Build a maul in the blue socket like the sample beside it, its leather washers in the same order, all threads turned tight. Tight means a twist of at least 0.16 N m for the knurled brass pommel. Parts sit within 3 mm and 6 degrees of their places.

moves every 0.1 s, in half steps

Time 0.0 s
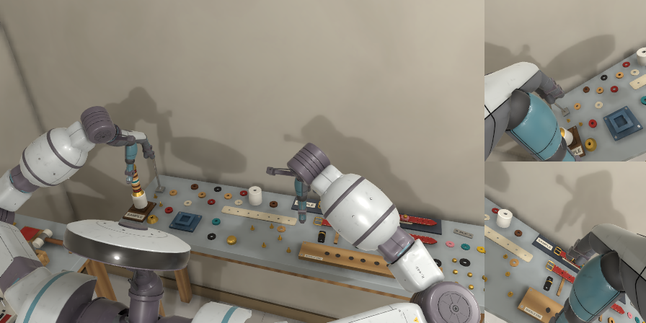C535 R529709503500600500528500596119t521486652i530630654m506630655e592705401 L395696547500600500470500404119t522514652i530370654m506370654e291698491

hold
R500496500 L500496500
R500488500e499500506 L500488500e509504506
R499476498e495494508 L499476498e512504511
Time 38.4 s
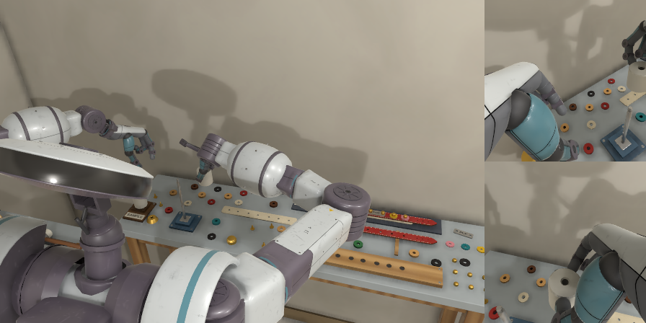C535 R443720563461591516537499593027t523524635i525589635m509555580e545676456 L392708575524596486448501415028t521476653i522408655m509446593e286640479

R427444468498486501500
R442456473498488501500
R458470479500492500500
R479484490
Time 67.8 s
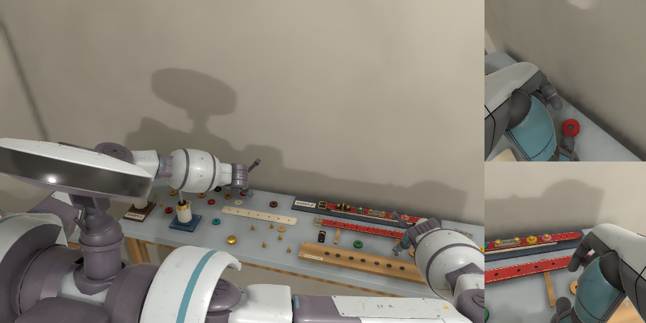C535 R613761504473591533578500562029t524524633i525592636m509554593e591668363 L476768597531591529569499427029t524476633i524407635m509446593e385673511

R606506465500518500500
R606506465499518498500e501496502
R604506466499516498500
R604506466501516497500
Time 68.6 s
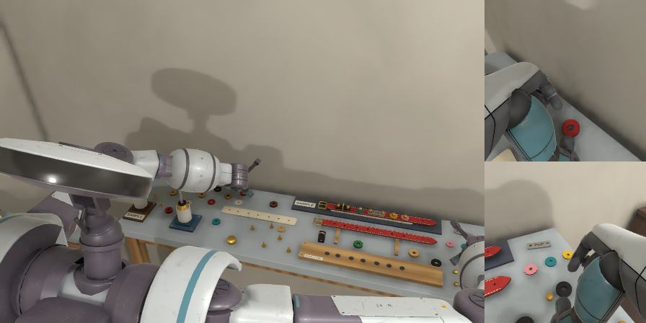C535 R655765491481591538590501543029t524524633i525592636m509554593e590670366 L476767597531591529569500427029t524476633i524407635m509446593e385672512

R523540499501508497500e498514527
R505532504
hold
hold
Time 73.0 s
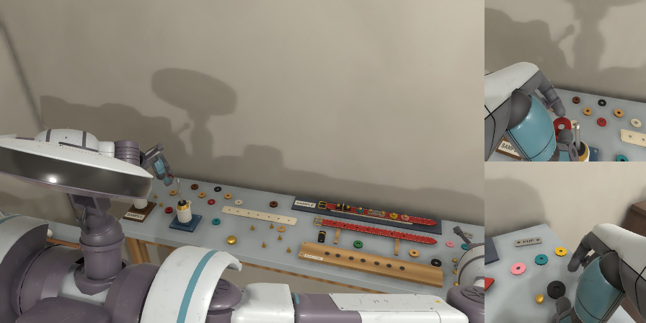C535 R658771491484591539592500539029t524524633i525592636m509554593e590672370 L417718559541591510523500403013t524466634i526421636m509445579e296640487

L532506513
L528508510498500501500
L519508507e524494515
L508508505
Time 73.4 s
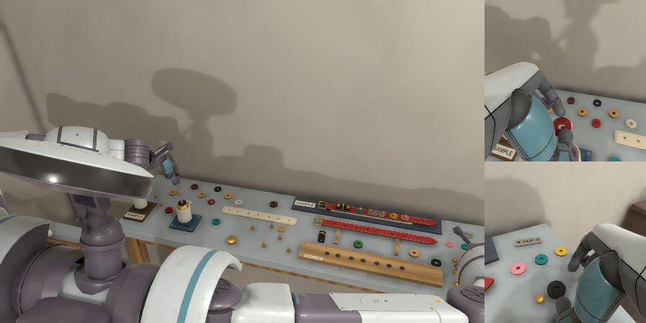C535 R659771491484591539592500539029t524524633i525592636m509554593e590672370 L422720561540591509523499403013t524466634i526421636m509445579e302640491

L501512502
L497518499
L499526498
L500534500
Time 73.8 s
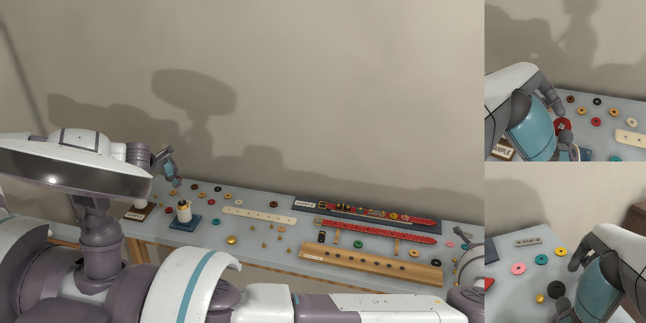C535 R658771491484591539592500539029t524524633i525592636m509554593e590672370 L422723561540591509523500403013t524466634i526421636m509445579e302641492

L500552500e510520508
L500568500e511526510
L500582500e515538512
L500588500e516544514
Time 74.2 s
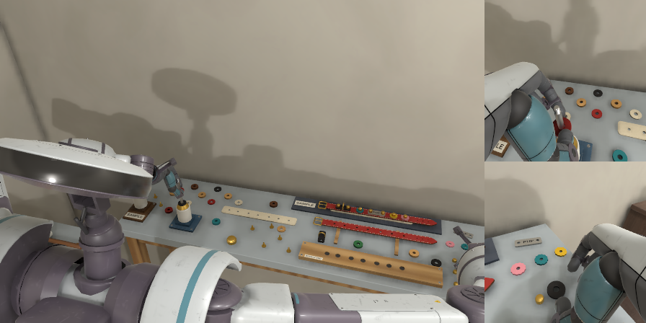C535 R658771491484591539592500539029t524524633i525592636m509554593e590672370 L422737561540591509523499403013t524466634i526421636m509445579e305647494

L500572500e514536510
L499548498
L500520500
hold
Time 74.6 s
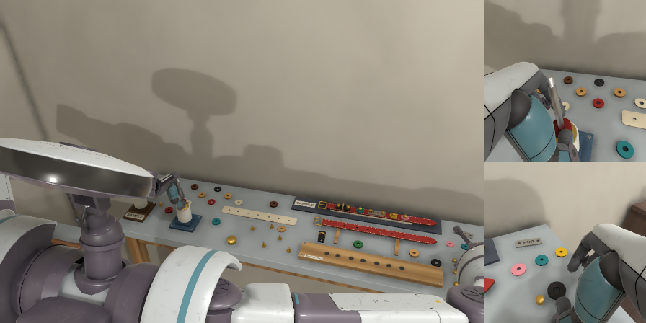C535 R658771491484591539592500539029t524524633i525592636m509554593e590672370 L422748561540591509523500403013t524466634i526421636m509445579e306653496

hold
hold
R494514513498510501500t500501500i500499499 Lt500496498i501505498m500499500
R489526524498518501500t500505500i500496499 L494500499t500499499i500502499m500499500
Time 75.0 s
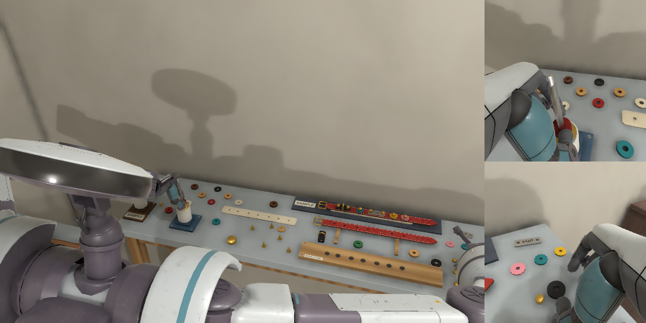C535 R658772491484591539593500537029t524524633i525592635m509554593e590673371 L422748561540591509523500403013t524466634i526421636m509445579e306653496

R490528525500516500500i500495500 L479494497t500501500i500499500m500501500
R495522515500510500500t500505500i500495500 L460486497m500501500
R498510504500506500500t500503500i501495500 L447470510t500502500i500499500e454480470
R497502499t500502500i501495500 L444452531t500504500i499494500m500501506e460470471
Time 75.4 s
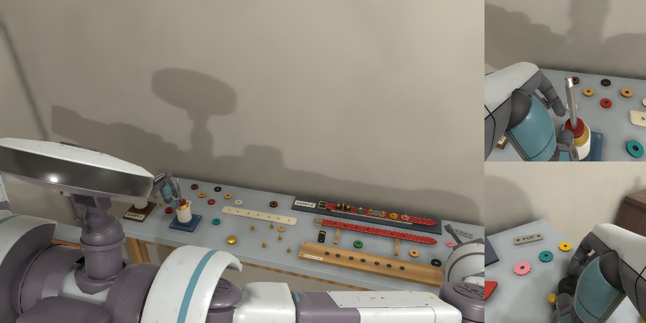C535 R657777495487591540596500529020t524530633i525586635m509554593e589676375 L415745561540591509523500403014t524468634i526420636m509445579e300651492

Rt500502500i501495500 L453440556t500506499i499492499m500501508e472466478
Rt500502500i500495500 L461436575t500508501i499490499m500500510e484466486
Rt500503500i500495500 L465438587i499492499m500499507e497466495
Rt499503500i500496500 L465446589t500503500m500499505e502472499
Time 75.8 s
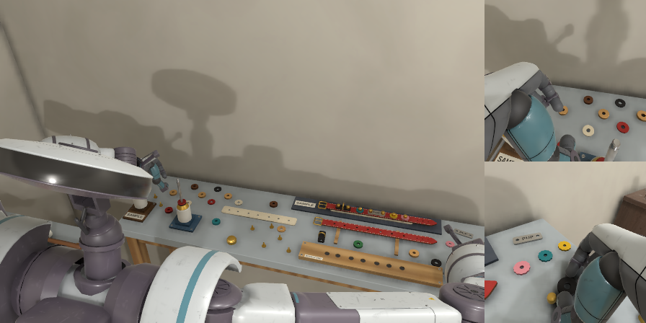C535 R657777495488591540596500529014t525532633i526580635m509554593e589676375 L406732575541591509523500403027t524476635i525410635m509446590e296644488

Rt500504500i501495500 L466474584t500500499m500500503e512484507
R500498500t500500499i500499499 L468506575
R500480500t500502499i501497498m500500498 L476524558
R495456503500498500500t500505498i501495497m500499496 L483528540
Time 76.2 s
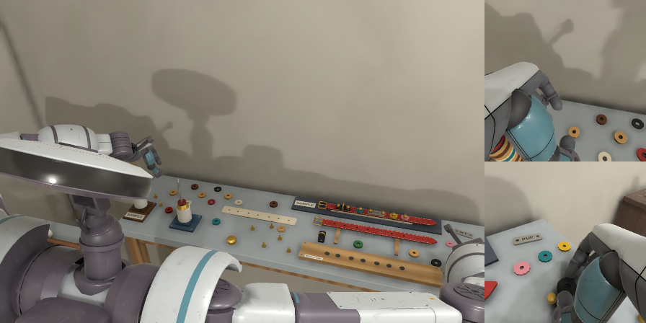C535 R657775495488591540596500529013t524533633i526579635m509554592e589675374 L399731591541591508523499403029t524476634i524408635m509446592e299643490

R474440507500494500500 L490518518
R448438512500492500500t500505498i501493498m500500496 L496504505
R421450522500490500500m500500496
R403470527500486500500m500500496e503480479
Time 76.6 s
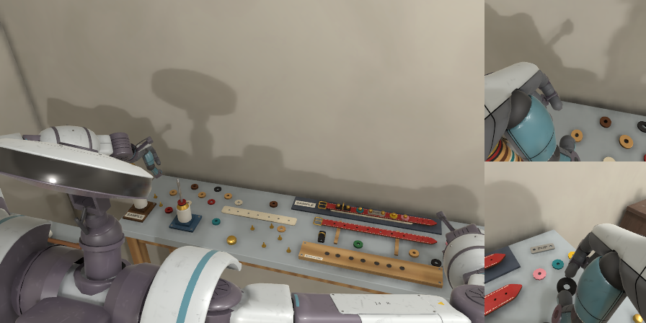C535 R647763498487591540594500533012t525534634i526579636m509554587e590670368 L398732593541591509523500403029t524476634i524408635m509446592e300644491

R393482533501486502500m500500496e502486484
R393482533501486502500e502490492
R392482532499486503500m500500496
R392478532498486501500 L500498500
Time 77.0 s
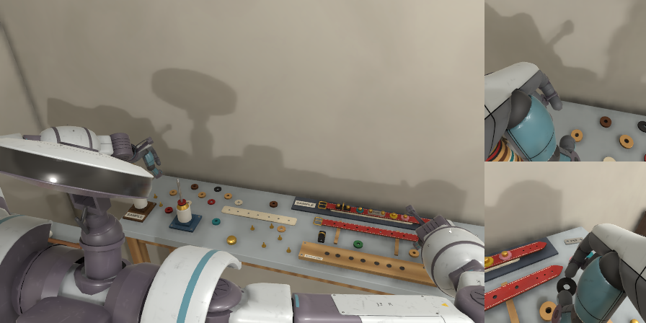C535 R624759504482591539591500542012t525534634i526579636m509554583e591668365 L398733594540591509523500403029t524476634i524408635m509446592e300644491

R391480530498486501500
R392482532501486502500m500501498
R393480533501486502500e500498512
R393480533498486501500e500496519
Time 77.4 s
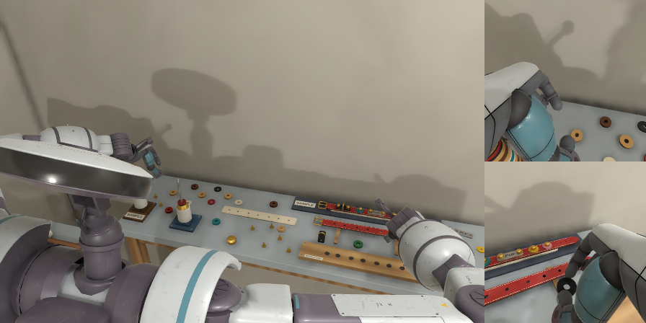C535 R601755510479591537586500551013t525534634i526579636m509554580e591668367 L398733593540591509523500403029t524476634i524408635m509446592e300644491

R392478532498486501500m500501499e500500522
R400480529500486500500e499502524
R435490518
R478496507
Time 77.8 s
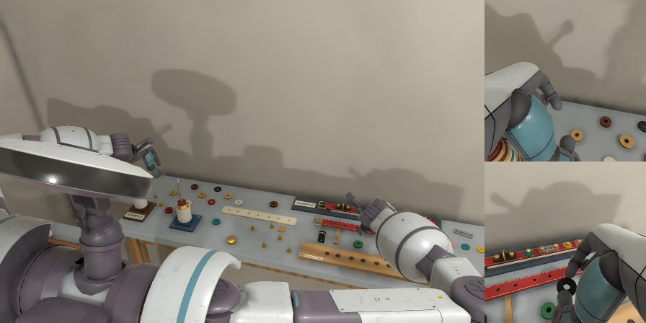C535 R581751515476591534582499558013t525534634i526579636m509555579e590668371 L398733594540591509523500403029t524476634i524408635m509446592e300645491

R500500500499498503500
hold
hold
R457492514500494500500
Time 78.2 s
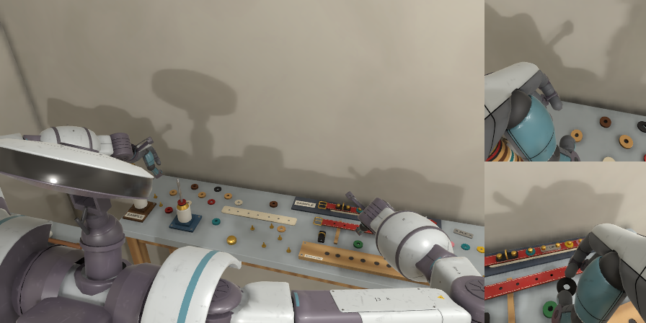C535 R581751515475591534581500559013t525534634i526579636m509555579e590668371 L398733593540591509523500403029t524476634i524408635m509446592e300644491

R413482527500490500500
R389478534500488500500
R390480533500486500500e495506544
R392480532500486500500e494504549
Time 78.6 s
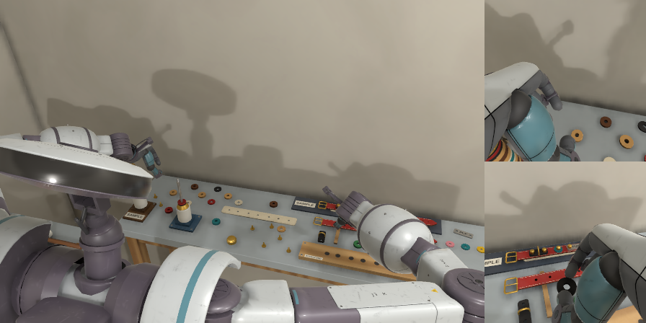C535 R561747521472591532576500565013t525534634i526579636m509555579e590670378 L398733594540591509523500403029t524476634i524408635m509446592e300645491

R392480532500486500500e491506553
R391482530500486500500e490508554
R392480532500486500500e487508558
R393480533498486501500e485508562
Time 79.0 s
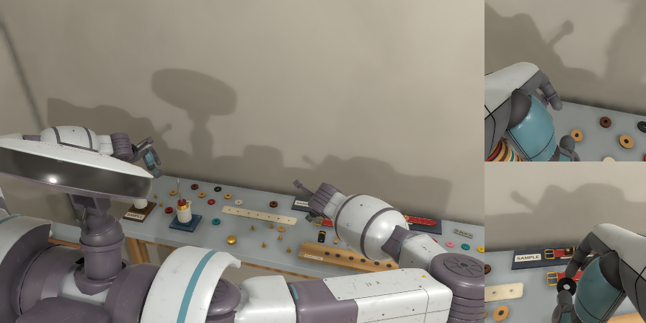C535 R538743527470591529569500572013t525534634i526579636m509555579e587671390 L398733593540591509523500403029t524476634i524408635m509446592e300644491

R393480533498486501500e483508566
R392478532501486502500e480506568
R391480530501486502500e476506570
R392478532500488500500e473506572
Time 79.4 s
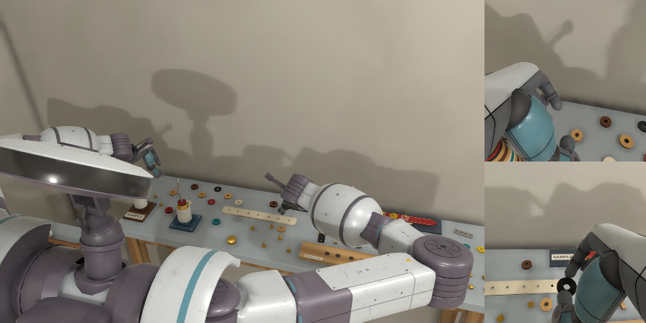C535 R515738533466591526562500579013t525534634i526579636m509555579e583673404 L398733594540591509523500403029t524476634i524408635m509446592e300645491

R393478533500488500500e469506574
R392480532500486500500e467506574
R394482530500486500500e466504572
R393478533500486500500e461502575
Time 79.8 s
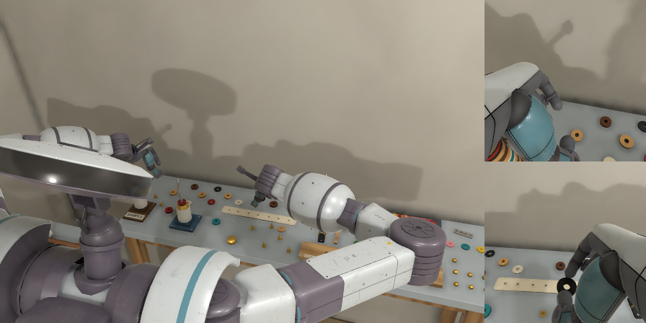C535 R492734540464591522554500584013t525534634i526579636m509555579e576674420 L398733594540591509523500403029t524476634i524408635m509446592e300644491

R393478533500486500500e456502576
R392478532500486500500e452500576
R392480532501488502500e448498574
R392480532501488502500e445498573
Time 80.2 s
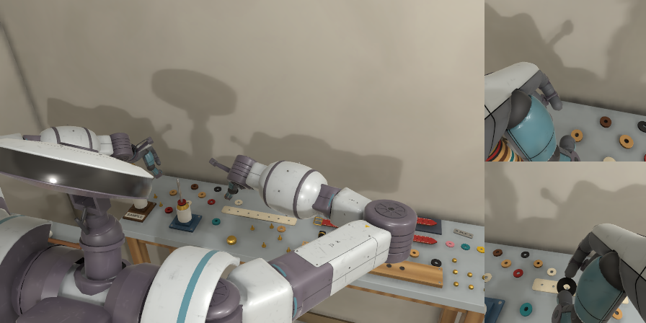C535 R469729546462591519545500589013t525534634i526579636m509555579e565674436 L398733593540591509523500403029t524476634i524408635m509446592e300644491

R392478532500486500500e441496571
R394480530500486500500e438496571
R392476532503488501500e435494568
R395482529500488500500e432496565
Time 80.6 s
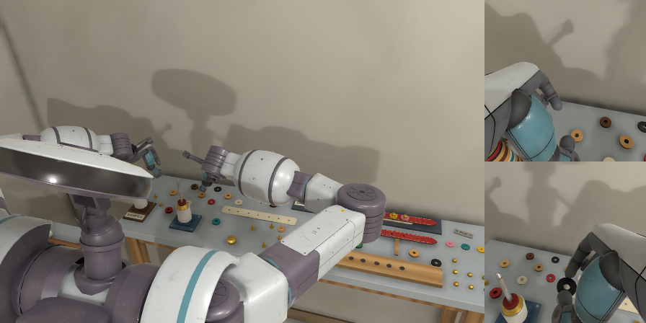C535 R446725552461591515536500593013t525534634i526579636m509555579e552673451 L398733593540591509523500403029t524476634i524408635m509446592e300645491

R402478530500488500500e434492559
R421482525501490502500e445494545
R443490515503492501500e460498530
R472494508
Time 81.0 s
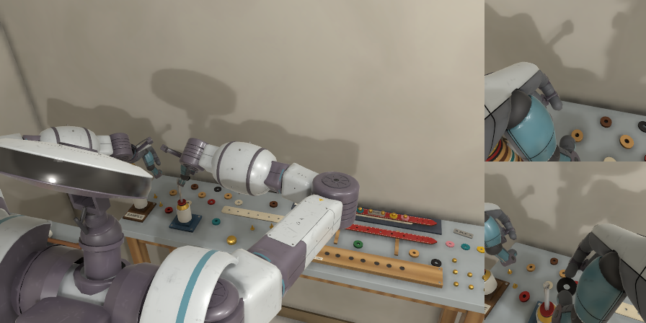C535 R428722557460591512529500596013t525534634i526579636m509555579e540671461 L398733594540591509523500403029t524476634i524408635m509446592e300644491

hold
hold
hold
R487502506
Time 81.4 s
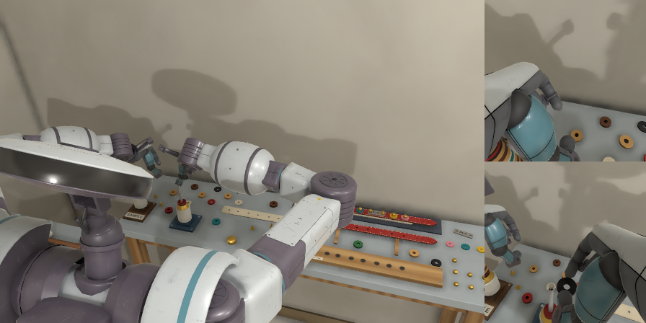C535 R427721557459591513529500596013t525534634i526579636m509555579e539672461 L398733593540591509523500403029t524476634i524408635m509446592e300644491

R474502512499500498500
R472504511
R478506510501500497500
R487510506
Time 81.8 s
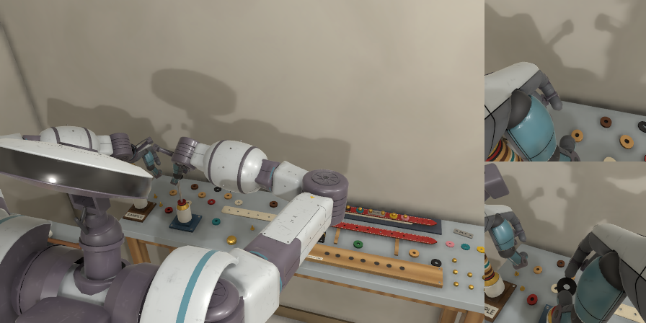C535 R422722559461591512529500596013t525534634i526579636m509555579e534672464 L398733594540591509523500403029t524476634i524408635m509446592e300644491

R494510502
R500512500
R500518500e500504500
R499526503
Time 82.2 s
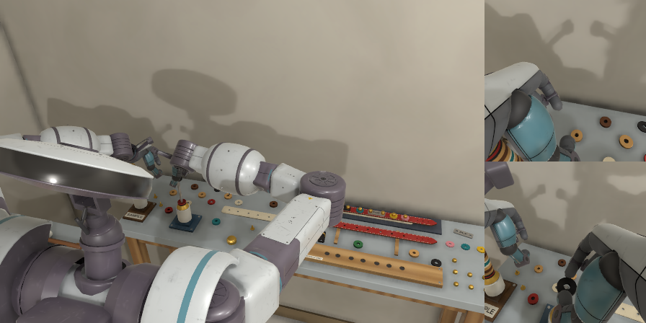C535 R421725560461591512529499596013t525534634i526579636m509555579e533673465 L398733593540591509523500403029t524476634i524408635m509446592e300645491

R498532501
R500548500
R500564500e496534493
R500580500e493540493
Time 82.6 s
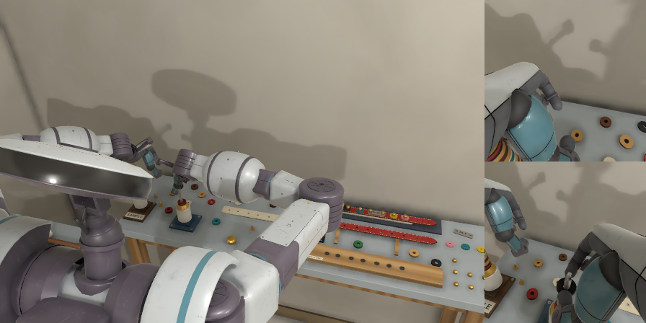C535 R421735559461591512529500596013t525534634i526579636m509555579e533679464 L398733593540591509523500403029t524476634i524408635m509446592e300645491

R501582502e493542493
R500572500e493538493
R500546500e494526494
R501520502
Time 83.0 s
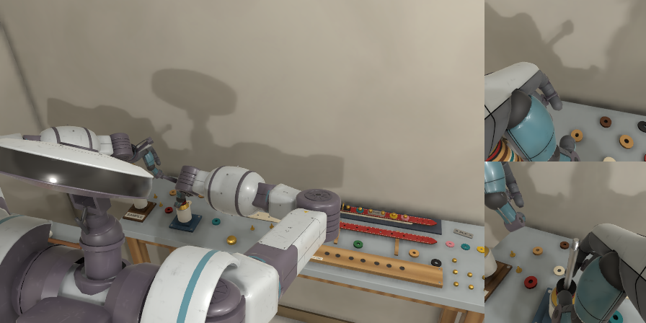C535 R421749560461591512529499596013t525534634i526579636m509555579e531686463 L398733594540591509523500403029t524476634i524408635m509446592e300644491

hold
hold
hold
R500502500t500504499i501495498
R504502500t500501499i500498499
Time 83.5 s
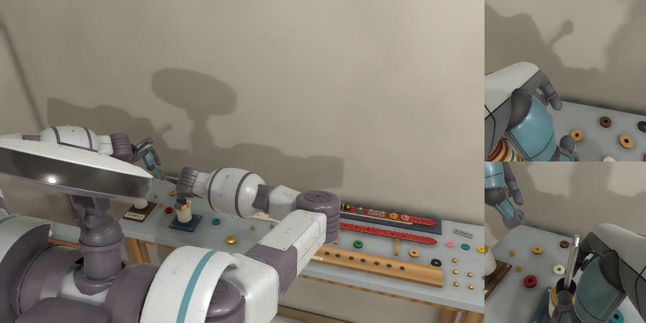C535 R421749559461591512529499596013t525534634i526579636m509555579e531687462 L398733593540591509523500403029t524476634i524408635m509446592e300644491

R518498495t500499500i500501500
R536492493
R550488511500498500500t500499500i500502500
R552488536501496502500t500498500i500502500m500500501e520478494
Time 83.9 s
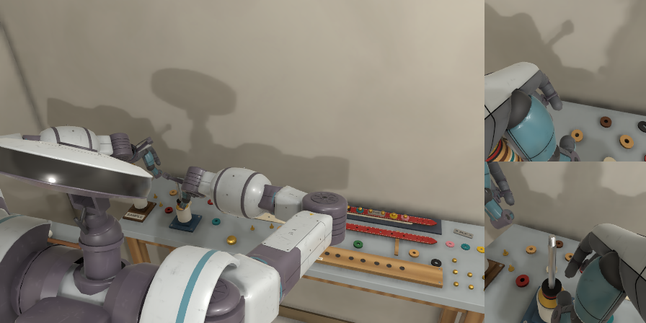C535 R428748560461591512528499596015t525533634i526580636m509555579e536686460 L398733593540591509523500403029t524476634i524408635m509446592e300644491

R539494568501492502500t499496500i499506500m500499506e498476511
R528504591498490501500t499492501i498509499m500500507e473482525
R520522601498490501500t499491502i498510499m500500507e456494531
R519536600500490500500t499495500m500500507e447504532
